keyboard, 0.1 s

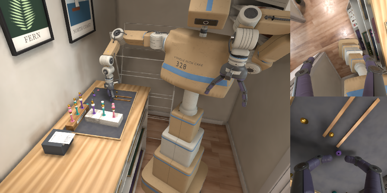R -238 774 1160, 0 100 0, 48 0 -88, 28, tips 0 -23 130, 0 22 130. L 340 388 612, 0 100 0, -82 0 57, 126, tips 0 75 146, 0 -74 147. Base. Camera 806, 2 54 84, 100 -4 0

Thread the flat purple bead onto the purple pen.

R> d1 f7 w1
